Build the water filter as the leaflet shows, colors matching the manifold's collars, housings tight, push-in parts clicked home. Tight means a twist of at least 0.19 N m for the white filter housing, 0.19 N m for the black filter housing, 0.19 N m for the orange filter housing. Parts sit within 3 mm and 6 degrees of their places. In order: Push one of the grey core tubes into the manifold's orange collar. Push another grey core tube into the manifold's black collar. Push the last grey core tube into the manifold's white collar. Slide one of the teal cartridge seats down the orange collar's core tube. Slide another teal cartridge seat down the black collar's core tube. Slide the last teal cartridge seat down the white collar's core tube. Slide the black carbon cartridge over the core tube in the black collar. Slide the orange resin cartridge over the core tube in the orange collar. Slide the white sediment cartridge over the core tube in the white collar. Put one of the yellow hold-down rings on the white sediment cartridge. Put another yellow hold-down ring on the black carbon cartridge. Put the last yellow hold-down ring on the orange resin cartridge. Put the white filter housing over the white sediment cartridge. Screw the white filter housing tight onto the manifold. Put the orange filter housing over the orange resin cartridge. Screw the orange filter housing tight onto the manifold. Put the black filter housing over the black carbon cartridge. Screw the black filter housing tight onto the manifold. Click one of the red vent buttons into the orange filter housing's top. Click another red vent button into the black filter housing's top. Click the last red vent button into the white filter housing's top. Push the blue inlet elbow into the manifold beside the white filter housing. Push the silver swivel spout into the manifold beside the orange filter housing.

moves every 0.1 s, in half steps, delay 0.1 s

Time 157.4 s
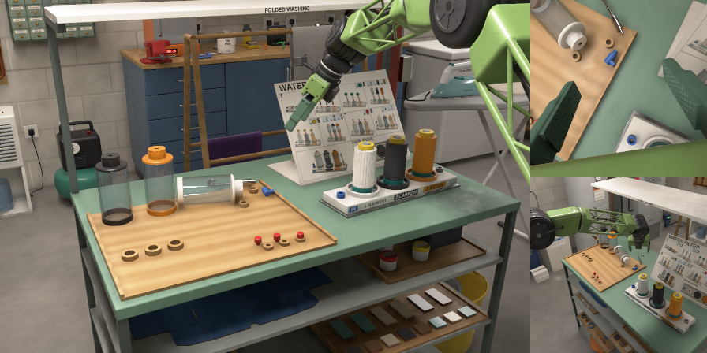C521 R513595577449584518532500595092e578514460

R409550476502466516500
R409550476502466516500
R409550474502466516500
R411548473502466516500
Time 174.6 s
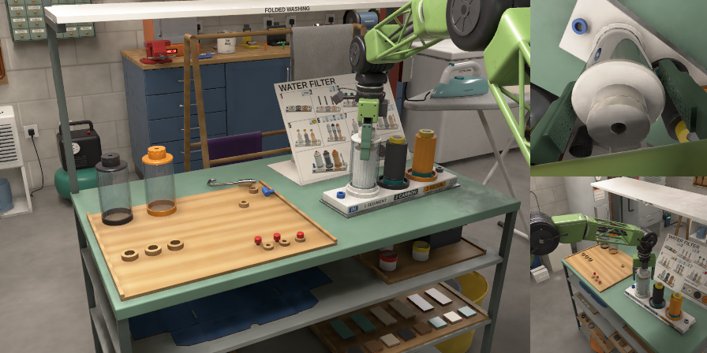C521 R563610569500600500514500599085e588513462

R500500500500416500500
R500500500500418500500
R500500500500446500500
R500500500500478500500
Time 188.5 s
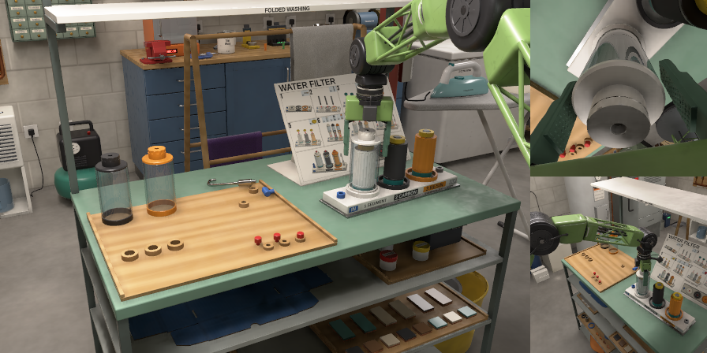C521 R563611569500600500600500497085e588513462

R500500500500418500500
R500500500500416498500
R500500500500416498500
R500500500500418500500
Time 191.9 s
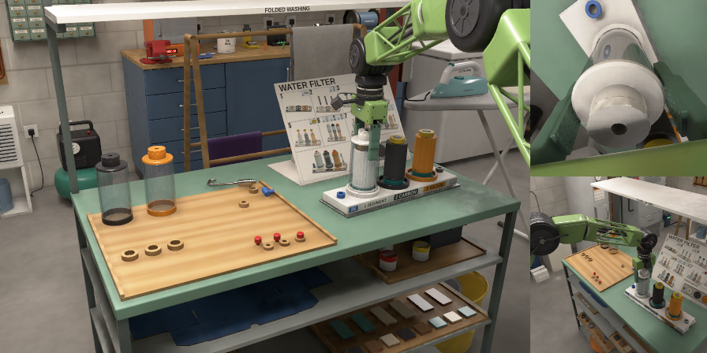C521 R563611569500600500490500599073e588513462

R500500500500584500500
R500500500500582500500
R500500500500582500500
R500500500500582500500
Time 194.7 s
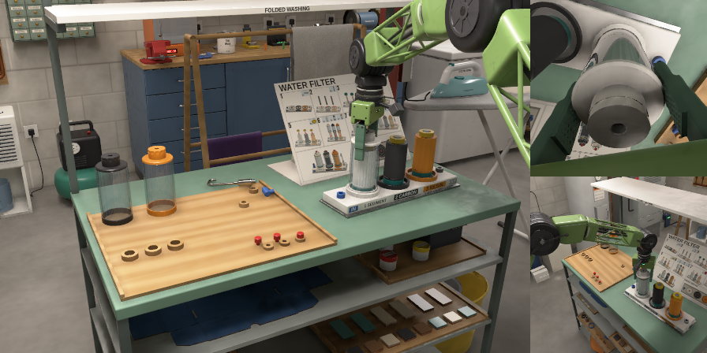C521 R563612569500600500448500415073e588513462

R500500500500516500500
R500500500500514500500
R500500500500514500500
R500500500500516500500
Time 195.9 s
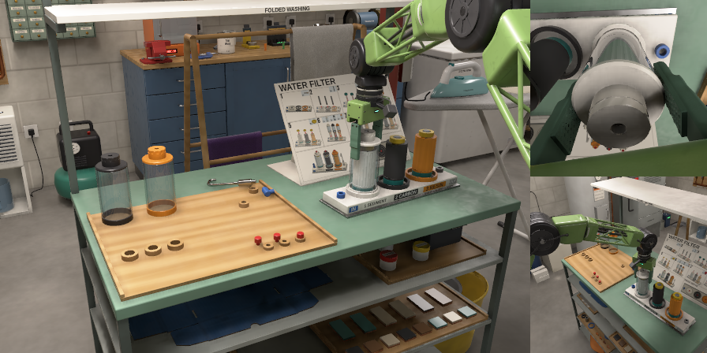C521 R563612569500600500426500433073e588513462

R500500500500506500500
R500500500500508500500
R500500500500508500500
R500500500500508500500
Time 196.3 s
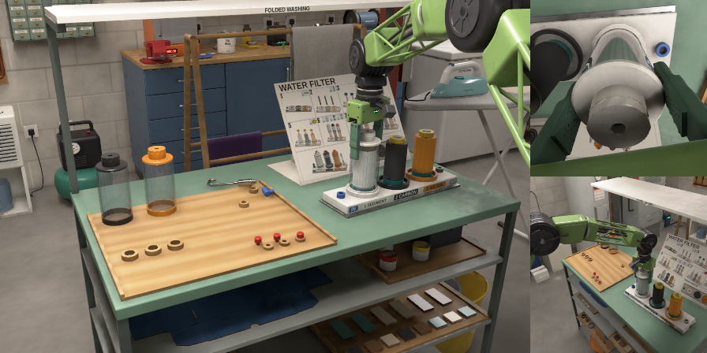C521 R563612569500600500423500436073e588514462

hold
R500500500500506500500
R500500500500508500500
R500500500500508500500
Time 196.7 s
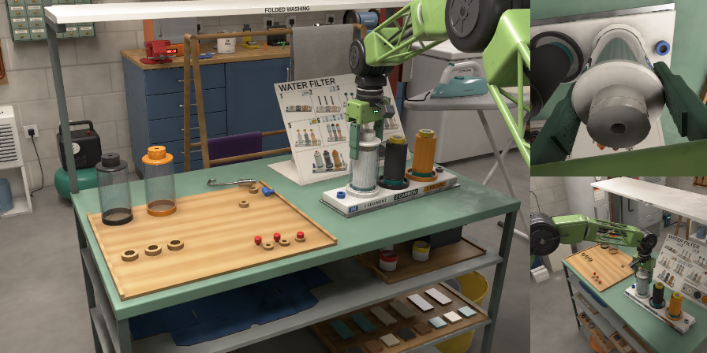C521 R563612569500600500421500438073e588514462

R500500500500512500500
R500500500500500500500
hold
hold
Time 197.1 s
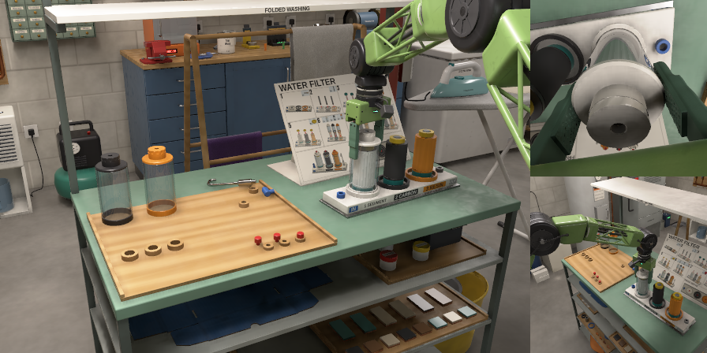C521 R563612569500600500420500440073e588514462

hold
hold
R500500500500498500510
R500500500500498500504
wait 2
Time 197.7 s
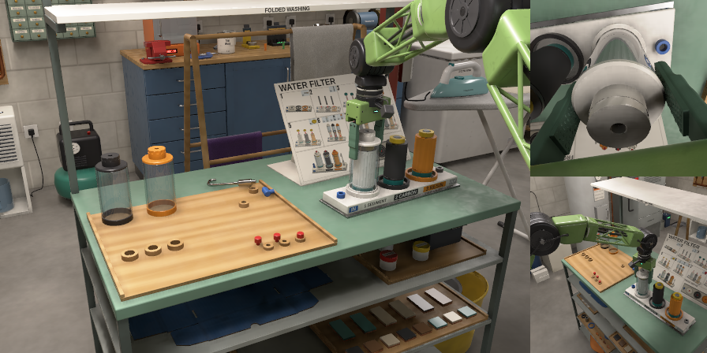C521 R563612569500600500420500440077e588514462

R500500500500500500509
hold
hold
hold
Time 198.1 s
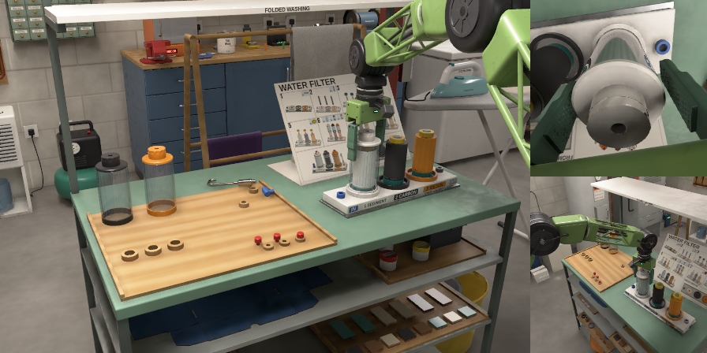C521 R563612569500600500420500440086e588514462

R500496500
R500472500
R500442500
R500416500
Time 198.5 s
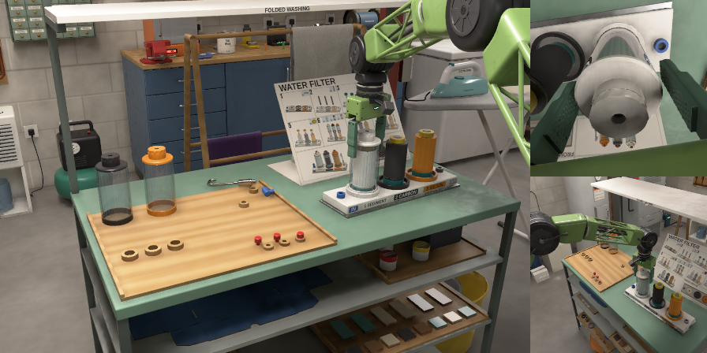C521 R563608569500600500420500440086e588513462

R498408498500498500500
R487420491500488500500
R472440485500476500508
R462460482500470500500
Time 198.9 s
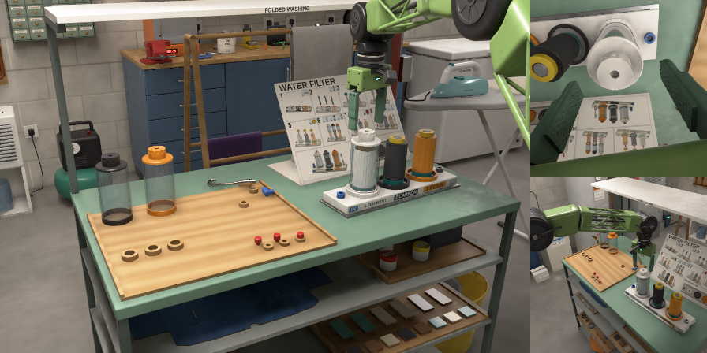C521 R560589568500600500426500433087e587508457

R460472480500468500500
R459490478500466500500
R459508478500466500500
R461528478500466500500
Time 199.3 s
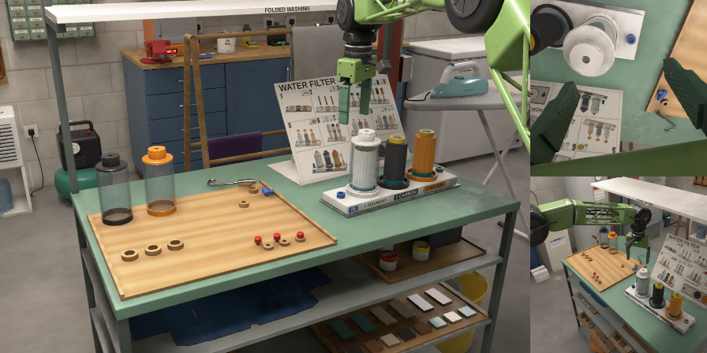C521 R552586564500600500442500419094e584505454

R461544478498466500500
R460556480500466500500
R462566480500466500500
R464574480500466500500
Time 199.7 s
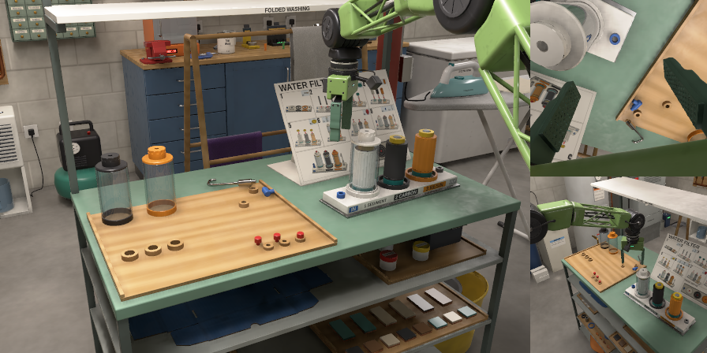C521 R544596559500600500464500407094e579505452

R464578480500468500500
R470568483500474500500
R479550488500480500500
R489526493
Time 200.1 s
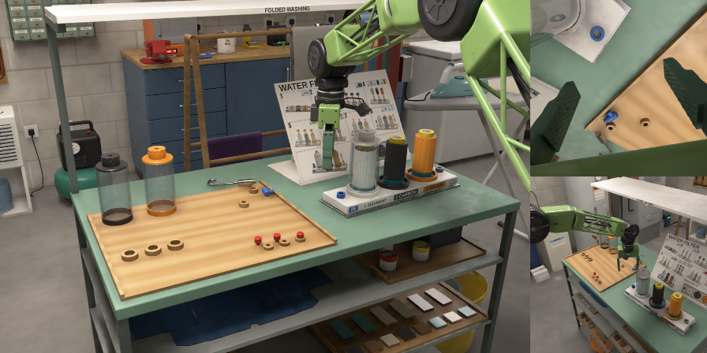C521 R537611555500600500486500401094e574508453

R496508498500496500500
R500498500
hold
hold
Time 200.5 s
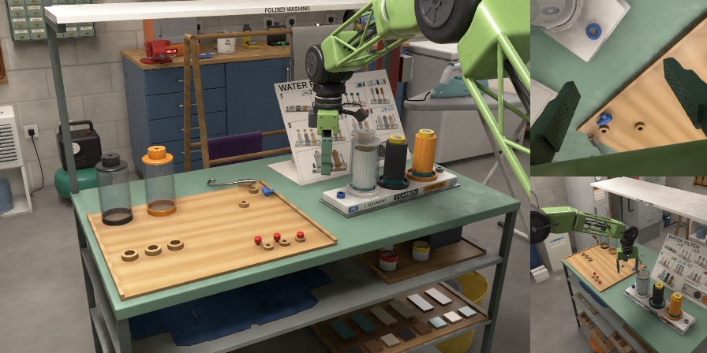C521 R536613555500600500489500401094e573509453

B508500499
B522501496
B537503493
B543504493
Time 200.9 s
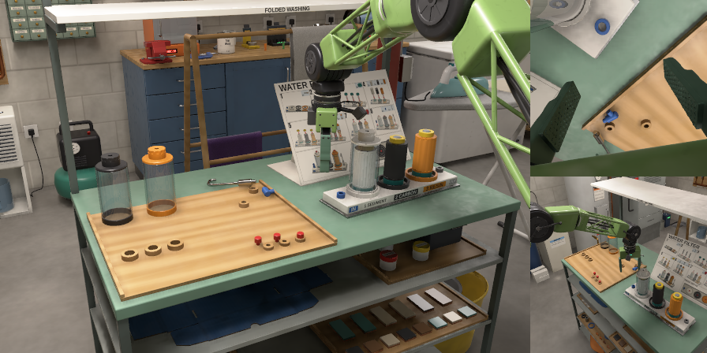C521 R535613563500600500488500401094e571509461

B539503494
B526502495
hold
hold
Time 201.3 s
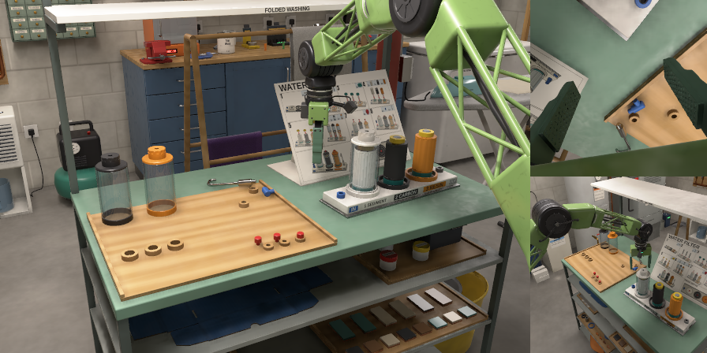C521 R533613576500600500486500401094e568509473

hold
hold
hold
hold
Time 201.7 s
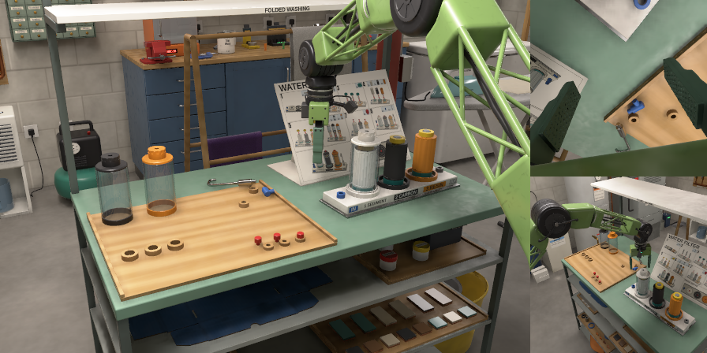C521 R534613574500600500486500401094e568509472

R489500495500490500500
R477502488500480500500
R464502482500472500500
R460502480500466500500
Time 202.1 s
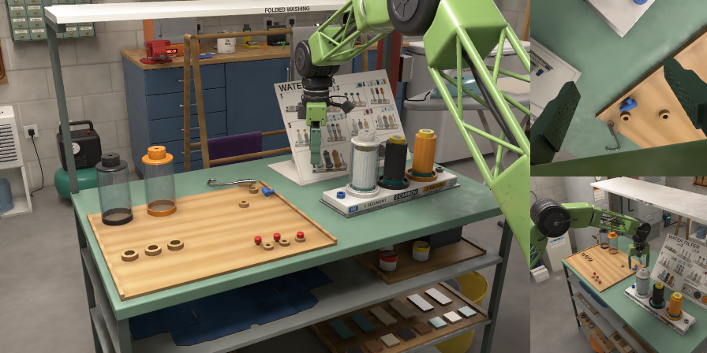C521 R529613572500600500499500400094e566508471

R455502479500462500500
R453502477500462500500
R455502477500462500500
R455500479500462500500
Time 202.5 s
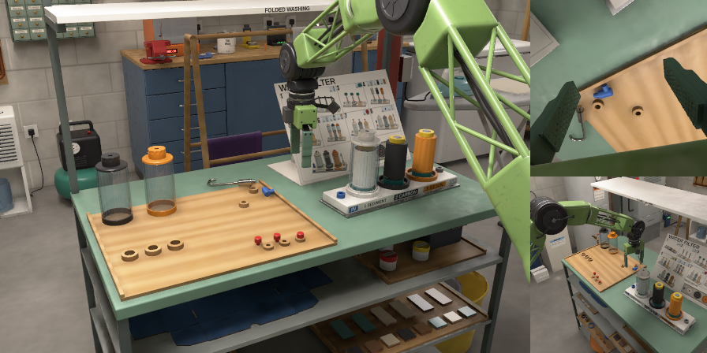C521 R521614568500600500524500403094e562508469

R455500479500462500500
R455502479500462500500
R455502479500462500500
R453502479498462500500
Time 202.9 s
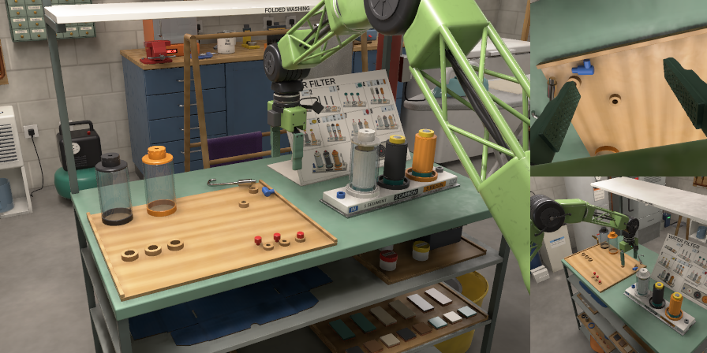C521 R510614563500600501553500415094e555507466

R455502479498462500500
R455502479500462500500
R455502477500462500500
R455502479500462500500
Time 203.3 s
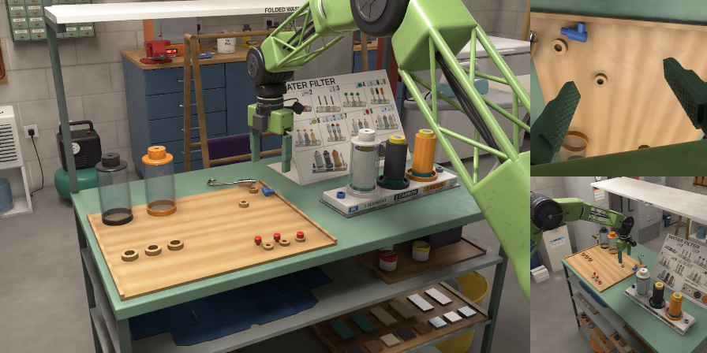C521 R500614558500600500575500434094e550508463

R453502479500462500500
R455500479500462500500
R455500479500462500500
R453502479500462500500
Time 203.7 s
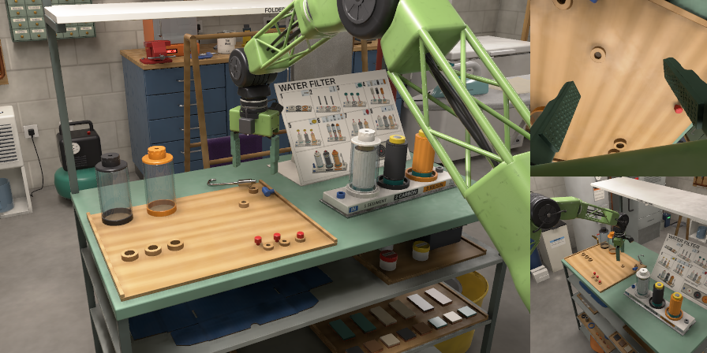C521 R491615554501600500591500458094e544508461

R455502479500462500500
R455502477498462500500
R455502477498464500500
R455504479500464500500
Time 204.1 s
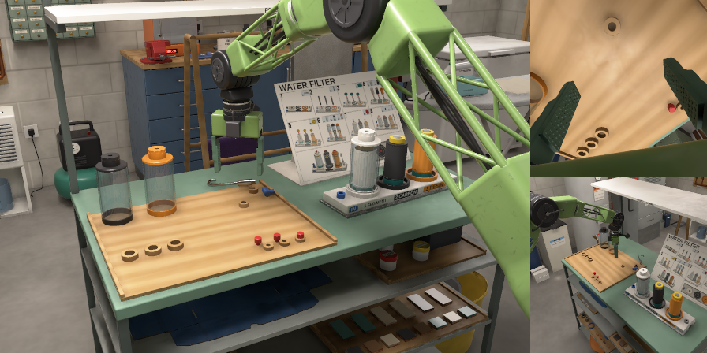C521 R481615549501600500599499485094e539509459

R455502479500462502500
R455502477500462502500
R455502479500462500500
R453502477500462500500
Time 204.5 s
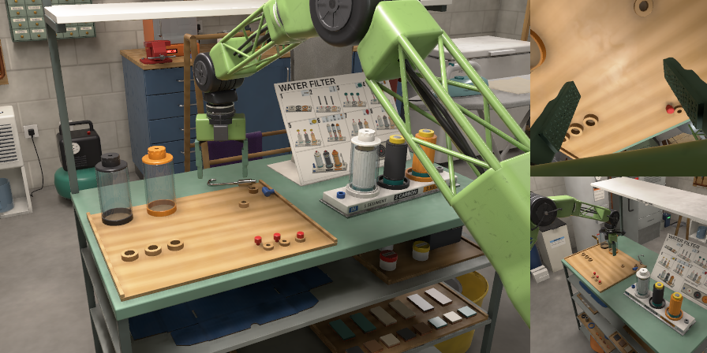C521 R471615544500600500599500513094e534510456

R453502479500462500500
R457502478500462500500
R455502479500462500500
R455502479500462500500
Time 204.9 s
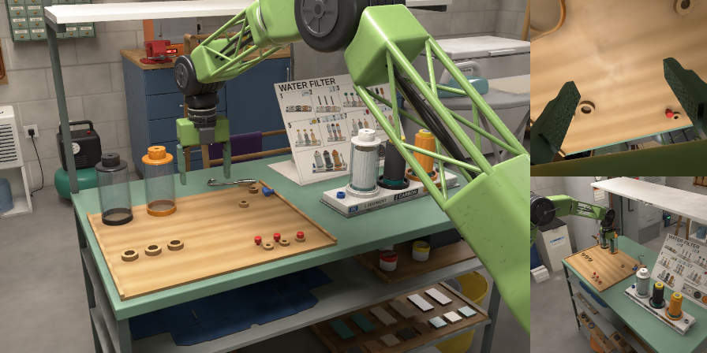C521 R462616539500600500591500541094e528512454

R454502481500462500500
R452502483500464500500
R457502495500472500500
R464500506500482500500
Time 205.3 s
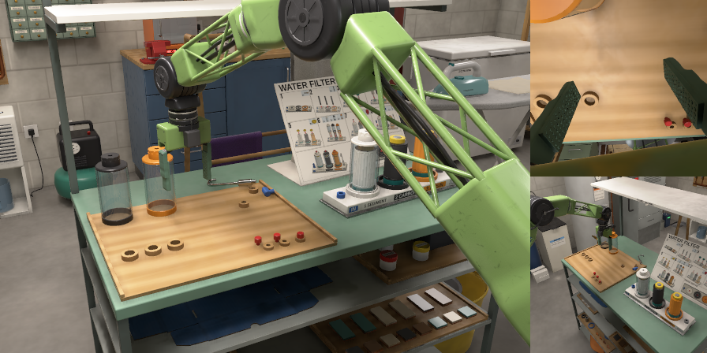C521 R453616536500600500579500561094e523514453

R477502509
hold
hold
hold
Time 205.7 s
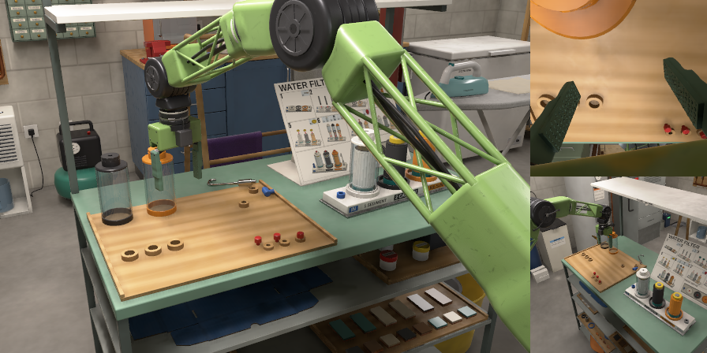C521 R449616537500600500576500565094e520518454

R486500518
R469498533
R461504546498498500500
R459500549
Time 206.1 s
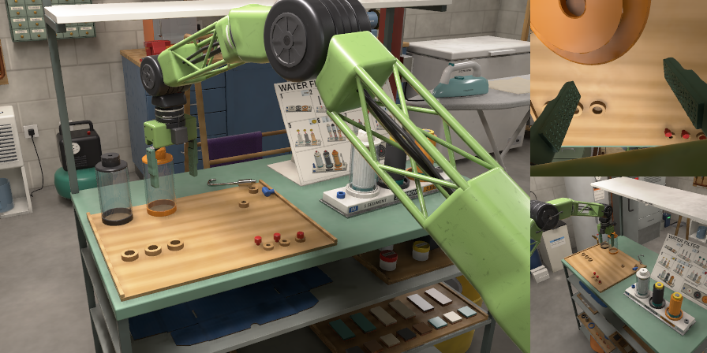C521 R444616543500600500575500566094e517526458

R459500549
R458502545
R468502536
R479502526
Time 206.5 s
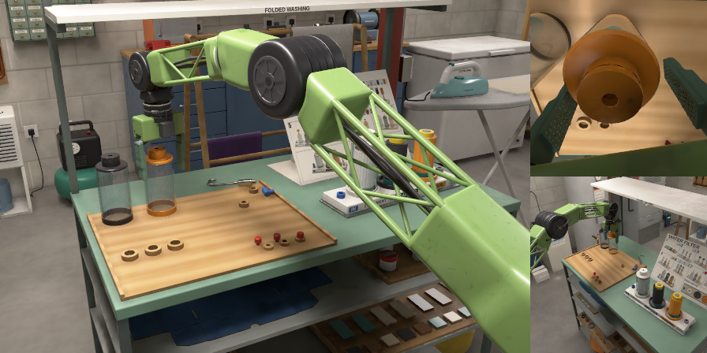C521 R436616552500600499575500566094e512539464

R489498513
hold
hold
R500500500500500500467
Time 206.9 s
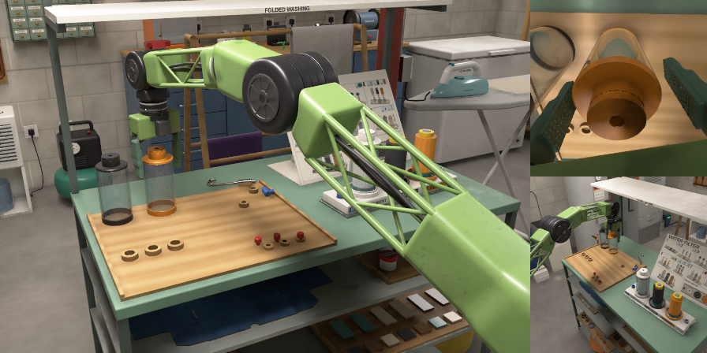C521 R434616554500600499575500566094e509546467

hold
hold
hold
hold
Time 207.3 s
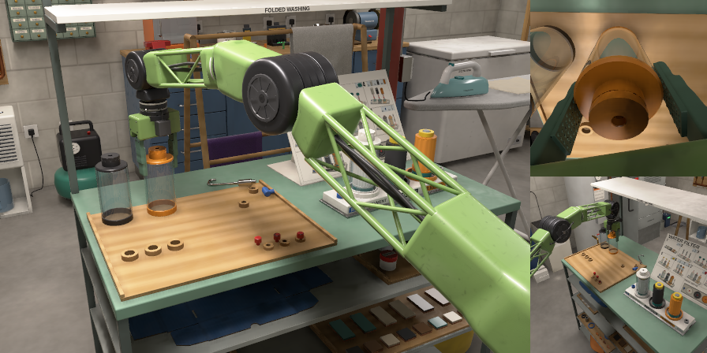C521 R434616554500600499575500566073e509546467

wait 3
R500492500
R504480496
R520470476500492502500
R537464454500482502500
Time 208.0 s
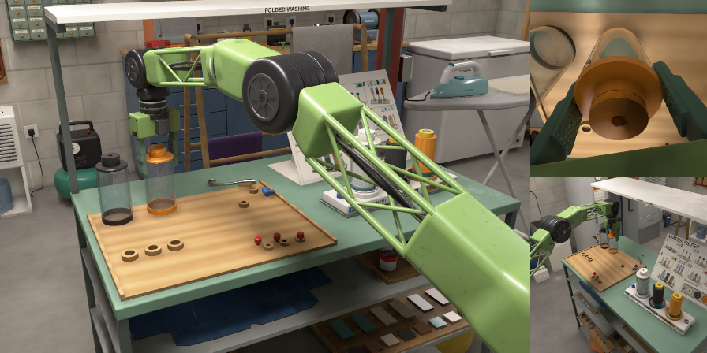C521 R435614554500600499575500566073e509545467

R554462438502476500500
R563472433500472498500
R576472442500468498500
R590462460500466500500
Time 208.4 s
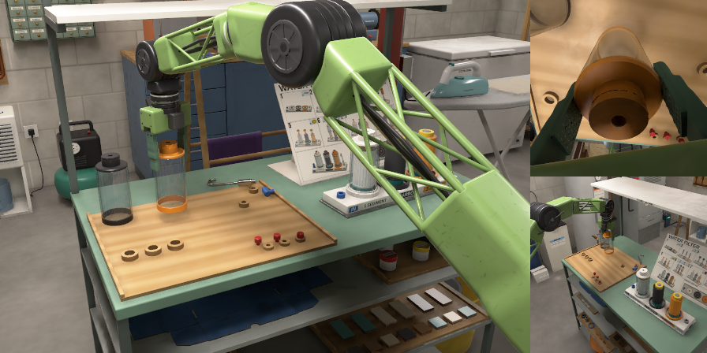C521 R447608541500600500561500579073e522516453

R597456484498464500500
R600454510498464500500
R599454528500466498500
R598452534500468498500
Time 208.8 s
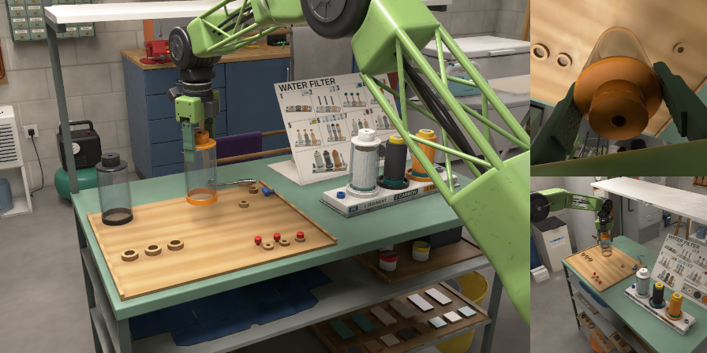C521 R468599539499600500538500593073e536503450

R596450534500468500500
R597454538500470500500
R596452536500470500500
R596454536500468498500
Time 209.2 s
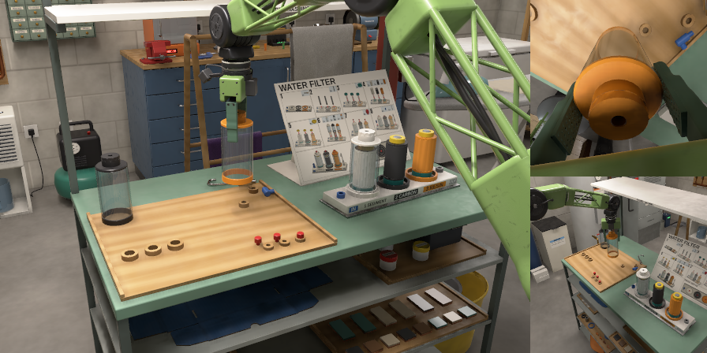C521 R486590546499600500518500598073e546498451

R596452536500468500500
R596450536500468500500
R596452536500468500500
R596454536502468498500
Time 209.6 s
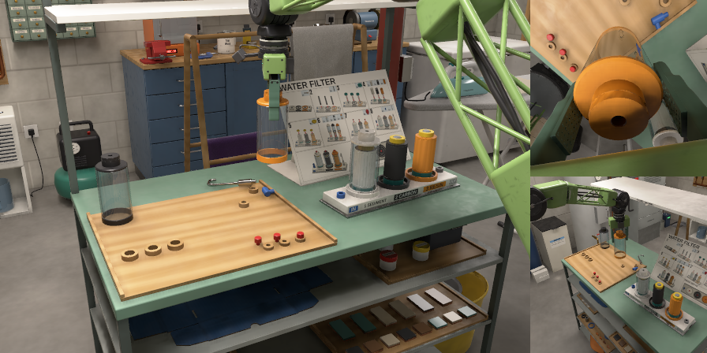C521 R507579553499600500494500600073e558494452

R598454534502470498500
R596452534500470500500
R596454536500468500500
R597454538500468500500
